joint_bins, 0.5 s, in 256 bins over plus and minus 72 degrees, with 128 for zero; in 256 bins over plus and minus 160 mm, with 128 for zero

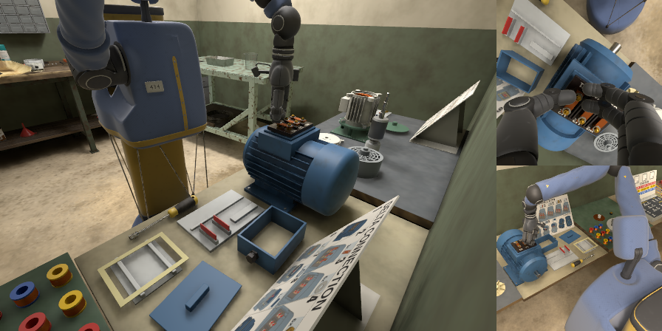R joints 134 6 -116 104 -59 38 59, 653 134 268, -1 0 -100, -64 77 0, 9, tips 0 -17 159, 15 14 160, -15 15 161. Torso joints 506. Camera 1154 -418 534, -65 57 -51, 65 76 2

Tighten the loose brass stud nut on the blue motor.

137 124 115 129 146 133 37 15 128 128 128 128 128 128 128 128 128 128
